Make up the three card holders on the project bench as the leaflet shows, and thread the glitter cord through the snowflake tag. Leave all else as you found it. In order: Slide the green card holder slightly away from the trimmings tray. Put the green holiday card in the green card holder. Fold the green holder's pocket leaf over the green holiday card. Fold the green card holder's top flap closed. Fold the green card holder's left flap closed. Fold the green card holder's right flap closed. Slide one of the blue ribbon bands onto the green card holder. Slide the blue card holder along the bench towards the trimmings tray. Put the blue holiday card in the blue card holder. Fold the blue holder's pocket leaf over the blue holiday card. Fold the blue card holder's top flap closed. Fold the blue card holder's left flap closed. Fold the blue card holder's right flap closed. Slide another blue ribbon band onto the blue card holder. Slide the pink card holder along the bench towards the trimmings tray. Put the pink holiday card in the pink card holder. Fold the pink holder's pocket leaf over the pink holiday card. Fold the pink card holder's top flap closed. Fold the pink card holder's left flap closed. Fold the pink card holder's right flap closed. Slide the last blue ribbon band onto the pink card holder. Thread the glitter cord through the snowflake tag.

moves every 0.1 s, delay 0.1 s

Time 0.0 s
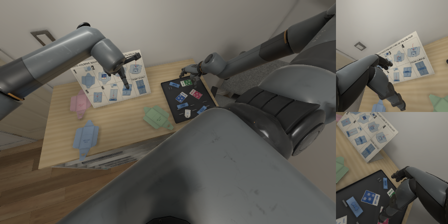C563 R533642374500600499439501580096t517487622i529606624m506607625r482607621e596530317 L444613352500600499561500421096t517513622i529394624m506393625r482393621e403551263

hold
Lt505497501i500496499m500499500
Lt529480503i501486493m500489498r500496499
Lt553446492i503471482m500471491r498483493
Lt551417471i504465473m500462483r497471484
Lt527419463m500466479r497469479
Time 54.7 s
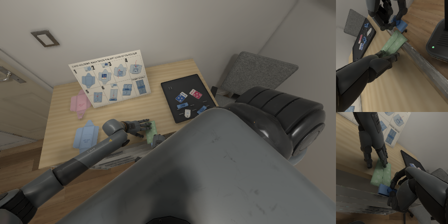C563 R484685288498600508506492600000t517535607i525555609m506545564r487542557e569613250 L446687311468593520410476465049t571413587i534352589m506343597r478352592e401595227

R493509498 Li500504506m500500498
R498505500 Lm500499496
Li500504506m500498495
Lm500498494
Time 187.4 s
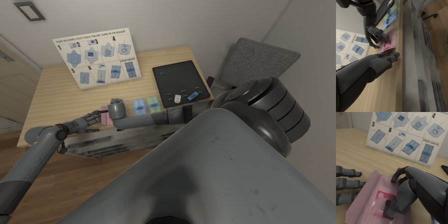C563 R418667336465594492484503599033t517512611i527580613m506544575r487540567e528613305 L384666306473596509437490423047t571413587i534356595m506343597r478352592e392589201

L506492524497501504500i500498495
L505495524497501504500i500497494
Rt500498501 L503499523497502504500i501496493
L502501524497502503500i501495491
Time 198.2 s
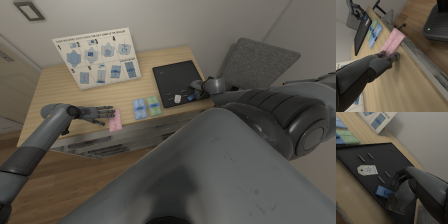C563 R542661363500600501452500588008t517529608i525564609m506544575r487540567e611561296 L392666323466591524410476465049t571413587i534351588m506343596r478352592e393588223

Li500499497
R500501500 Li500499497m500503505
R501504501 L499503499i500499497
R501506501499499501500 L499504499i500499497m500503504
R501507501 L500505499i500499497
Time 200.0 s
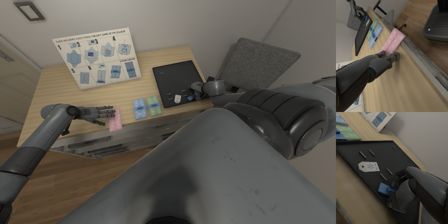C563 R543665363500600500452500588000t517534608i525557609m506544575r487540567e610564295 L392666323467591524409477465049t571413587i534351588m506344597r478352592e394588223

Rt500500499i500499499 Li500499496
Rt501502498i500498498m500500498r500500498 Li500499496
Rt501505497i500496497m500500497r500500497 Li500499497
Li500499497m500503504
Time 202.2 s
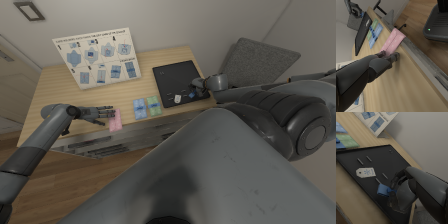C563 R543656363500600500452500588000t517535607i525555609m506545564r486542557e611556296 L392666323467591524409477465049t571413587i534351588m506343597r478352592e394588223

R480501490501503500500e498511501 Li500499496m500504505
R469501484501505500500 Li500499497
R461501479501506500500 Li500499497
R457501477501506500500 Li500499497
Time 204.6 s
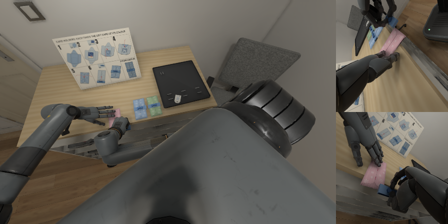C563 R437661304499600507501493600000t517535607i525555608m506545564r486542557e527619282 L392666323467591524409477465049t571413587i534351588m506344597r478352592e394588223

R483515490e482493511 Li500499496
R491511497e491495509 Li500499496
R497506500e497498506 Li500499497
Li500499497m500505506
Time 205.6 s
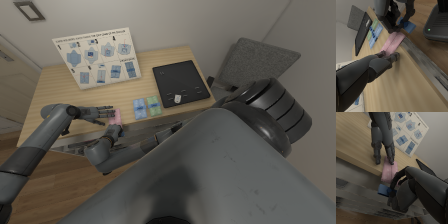C563 R429668298499600507501493600000t517535607i525554608m506545564r486542557e517616286 L392666323467591524409477465049t571413587i534351588m506344598r478352592e394588223

Li500499496m500505506
Li500499496
R499500501 Li500499496
R498499501500498501500
R498498502501496501500
R498498504501496501500 Lm500505507
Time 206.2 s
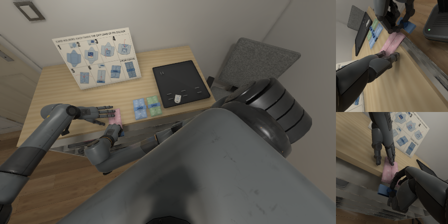C563 R428667298498600507499493600000t517535607i525554608m506545564r486542557e518616286 L392666323467591524409477465049t571413587i534351588m506344598r478352592e394588223

R497498505501497501500
R497499506
R497500507
R498500507
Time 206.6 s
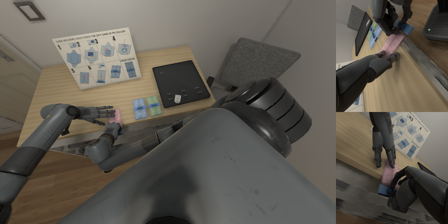C563 R427666300497600509496491600000t517535607i525554608m506545564r486542557e518616288 L392666323468591524409477465049t571413587i534351588m506344598r478352592e394588223

R498500507 Li500499496m500505506
R498500506 Li500499496
R499500504 Li500498496
Lm500504505
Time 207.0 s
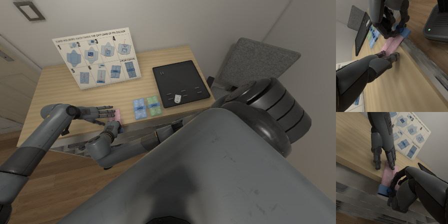C563 R426666303497600509496491600000t517535608i525554608m506545564r486542557e518616289 L392666323468591524409477465049t571413587i534351588m506344598r478352592e394588223

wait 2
R499500502
R498500505
R497500508 L499502499
R497501509 L499500499
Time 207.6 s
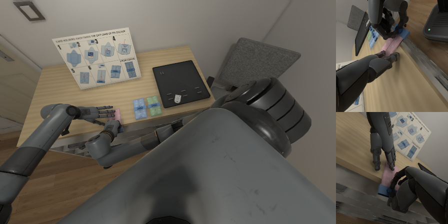C563 R426666304497600509496491600000t517535608i525554608m506545564r486542557e518615290 L392666323467591524409477465049t571413587i534351588m506344598r478352592e394588223

R498501507 L499494499i500499496m500504505
R499500504 L498488500i500501499
L498487505i500502503m500501502
L497489511500499501500i500502504m500497496e498493510
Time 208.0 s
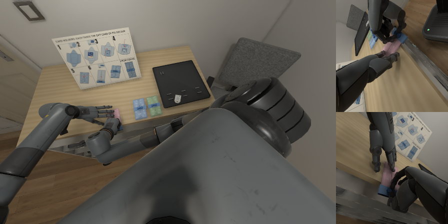C563 R425666307497600509496491600000t517535608i525554608m506545564r486542557e517615290 L392663323466591523410475465047t571413587i534351588m506347602r478352592e393587222

R500499500 L495495521499497500500m500496495
R500498501 L494500529499496500500
R500496501 L495506527499496500500
R500496501 L496511518
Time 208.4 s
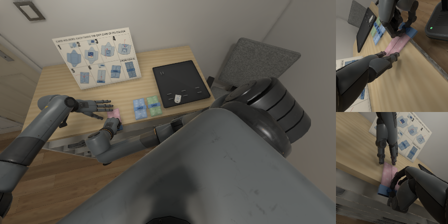C563 R425666307497600509496491600000t517535608i525554608m506545564r486542557e517615291 L390660331465591521411475462047t571413587i534354592m506345599r478352592e394585231

R499497503 L498513508500499500500
R498498506 L500512501
R497499510 L500509498
R495500514 L500505499
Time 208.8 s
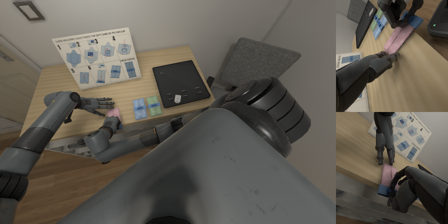C563 R425665308497600509496491600000t517535608i525554608m506545564r486542557e517615291 L389665336465591520412475460048t571413587i534354592m506344597r478352592e399586238

R494501517 Li500501502
R494501519i499495498e495494510
R494501521
R495501520
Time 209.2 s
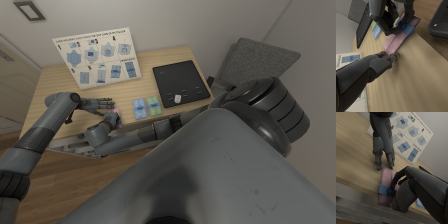C563 R422665316497600509496491600000t517535608i525554608m506545564r486542557e515613295 L389666336466592520412476459048t571413587i534353591m506343597r478352592e399587238

R496500517 Li500502502
R497500512
R498501506
Li500501501
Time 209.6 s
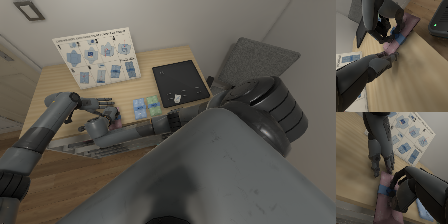C563 R420665323497600509496491600000t517535608i525554608m506545564r486542557e513611297 L389666336466592520412476459048t571413587i534354593m506343597r478352592e399587238

hold
hold
Li500500499
Li500500499
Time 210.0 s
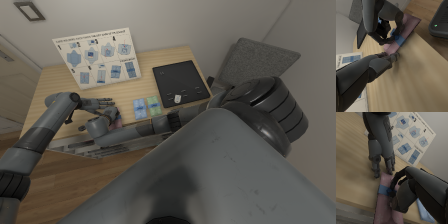C563 R420665323497600509496491600000t517535608i525554609m506545564r486542557e513611297 L389666336466592521412476460047t571413587i534355593m506343597r478352592e399587238

Rt503510496i500492495m500500501 L499503499i500500498
Rt504517491i499486490r500500501 L499502500i500500498
Rt505522487i499481485 L498499501i500499497
L496494504i500499496
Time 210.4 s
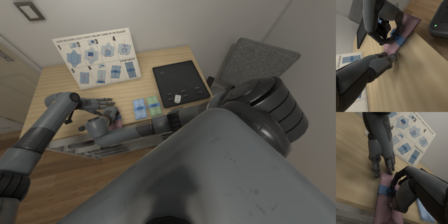C563 R420665323497600509496491600000t517535608i525554609m506545564r486542557e513611297 L389666336466592520412476460047t571413587i534355593m506343597r478352592e399587238

Rt505523486i498480485m500500499r500500499 L493488505i500498495
R500499501 L489480503i500498497
R500499504r500501499 L483474497i500500501
R499500511500502500500 L475473487
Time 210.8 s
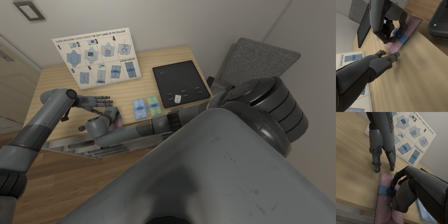C563 R420665323497600509496491600000t517535608i525554609m506545564r486542557e513611297 L386661338465591520412475460048t571413587i534353590m506343597r478352592e398584239

R499501517500503500500 L471475481
R499501518500503500500 L470480478
R499501517500502500500t504516492i499486491 L474485480
R499501511500501500500t501504498i500496498 L484491488
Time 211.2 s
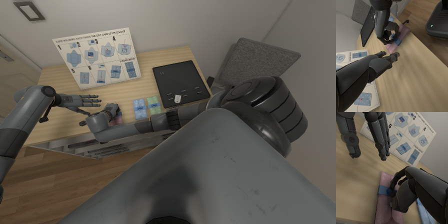C563 R420666330498600509500491600000t516535608i525554609m506545563r486543556e512610299 L374650331464591520412475460048t571413587i534354592m506343597r478352592e392580232

Rt500499500i500501500 L494496495
R501502501t500498500i500502500 L498498498
Rt500498500i500503500
Rt500497500i500503500
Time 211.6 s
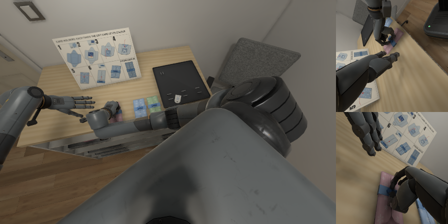C563 R420666332498600509500491600000t516534608i525555609m506545563r486543556e511609300 L369647327464591520412475460048t571413587i534354592m506343597r478352592e390578229

Rt501493500i501508500m500499503r500499502
Rt501488500i501510500m500499507r500499505
Rt501488501m500498507r500499505
Rt500490500m500500507r500499505
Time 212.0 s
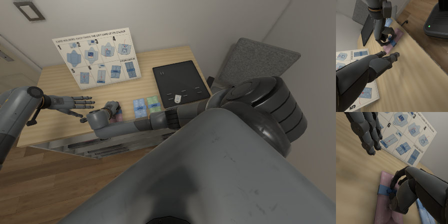C563 R420666332498600509500491600008t517528608i525562609m506544566r487542558e511609300 L369647327464591520412475460048t571413587i534354592m506343597r478352592e390578229

Rt500495500m500500505r500499505
Rt500503499r500499504 L501500500
Rt500505499m500500502r500499503
Rt500505500r500499502 L501499499
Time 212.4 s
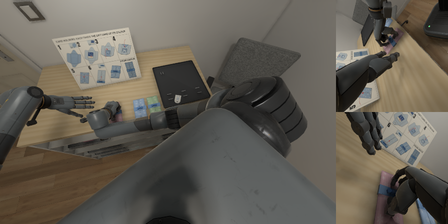C563 R420666332498600509500491600019t517520608i526567609m506543574r487541565e511609299 L370647327464591520412475460048t571413587i534354592m506343597r478352592e390578229

Rt500503500
hold
hold
R500497500
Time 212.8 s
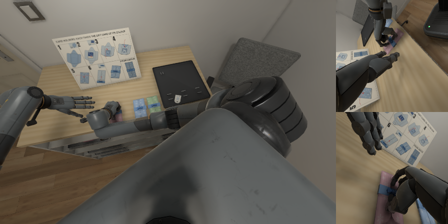C563 R420666332498600509500491600013t517525607i526567609m506543575r487540567e511609299 L370647327464591520412474460048t571413587i534354592m506343597r478352592e390578228

R500493500
R502488501500499500500
R504483503501497501500 L500500500
R511478508502492504500
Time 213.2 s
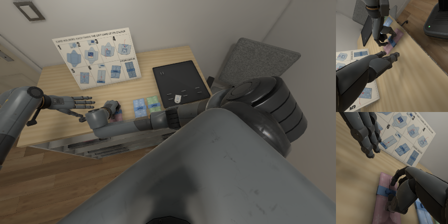C563 R420663332498600509500491600013t517526607i526567609m506543575r487540567e512609300 L370647327464591520412475460048t571413587i534354592m506343597r478352592e390578228

R520475514503486506500e544505523
R527474519505480507500e558501529
R532474522507475508500
R534474520509473509500 L505496501499501499500
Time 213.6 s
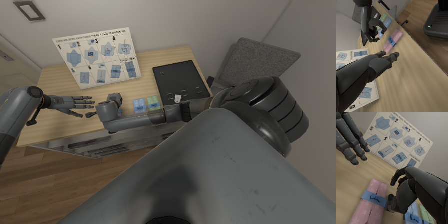C563 R427653338487598512481485597013t517526607i526567609m506543575r487540567e529611309 L370647327465591520412475460048t571413587i534354592m506343597r478352592e390578228

R534473516510473508500 L512491503498502497500
R534473513510473507500e568469520 L522483506497504493500e499491510
R534472510510473507500e565461517 L532475510495506491500
R535471507509473506500 L539470513495507490500
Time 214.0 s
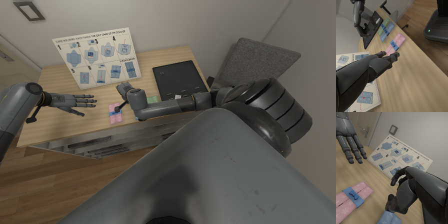C563 R442641346470594517447468578013t517526607i526567609m506543575r487540567e560602319 L375643328470594518409478464048t571413587i534354592m506343597r478352592e390577231

R536470505509473505500 L542469514495507490500
R536467503509472505500 L543468515495506491500
R536467501508472505500 L544470514495505491500
R532470500506475504500 L544471513495505491500
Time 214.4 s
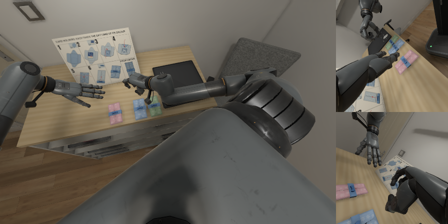C563 R457627348455588515423454545013t517526607i526567609m506543575r487540567e585581322 L394630334486598513404489474048t571413587i534354592m506343597r478352592e391573239

R527475499505480503500 L544471512496505492500
R517484500503487502500 L542473511497504493500
R508493502501494501500 L540476509497504493500e507491516
L530482506498503494500e505493511
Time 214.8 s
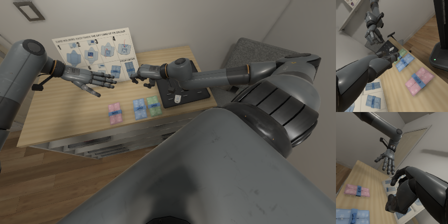C563 R468616347448585507416447516013t517526607i526567609m506543575r487540567e596567318 L413617339498600508402500482048t571413587i534354592m506343597r478352592e395570247

L519489503498502496500
L510494501
hold
L500500500
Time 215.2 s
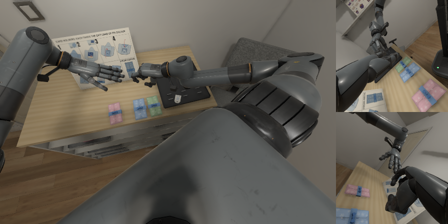C563 R469615347447585506416447515013t517526607i526567609m506543575r487540567e596567318 L424611341505600505401505485048t571413587i534354592m506343597r478352592e397568251

hold
hold
Rt506503502i500506503m500500503
Rt528517503i502526509m500503520r500499510
Rt545536494i505550505m500538548r500515539
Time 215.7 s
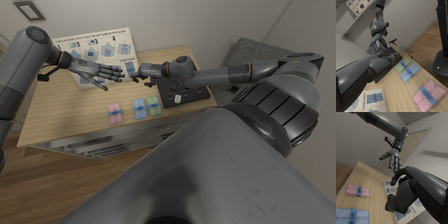C563 R469615347447585506416447515013t520527609i526570611m506543576r487540567e596567318 L424611341505600505401505485048t571413587i534354592m506343597r478352592e397568251

Rt544553479i506564488m500590537r496560551
Rt520560466i505550479m500601510r491601522
Rt498546470
Rt492524483i502517486m500525486r496542486 Lm500501501
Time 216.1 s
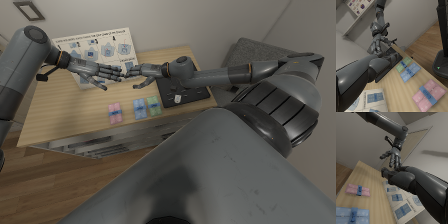C563 R470616348448585506416448515029t572585586i531627610m506634618r481613618e596567317 L423611342506600505401506484048t571413587i534354592m506342595r478352592e397568251

R498496499t493508496i501509493m500505495r499512490
Ri499490503m500488506r500498501
Rt501498502i497467504m500465511r502480508 Lm500500501
Rt503496502i496459499m500448505r504455509 Lr500500501
